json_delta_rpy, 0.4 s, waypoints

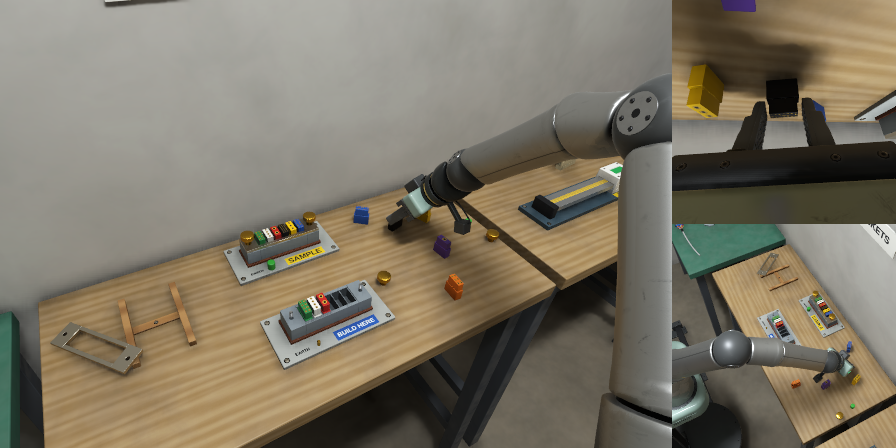R 665 -206 41, 57 15 -81, -25 97 0, 36. Camera 83 303 632, 66 -40 -64, -49 -87 3

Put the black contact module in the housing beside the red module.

{"arm": {"position": {"x": -0.2, "y": -0.1, "z": 7.4}, "rotation": {"roll": -0.2, "pitch": -0.3, "yaw": 0.0}, "grip": 0.00}}
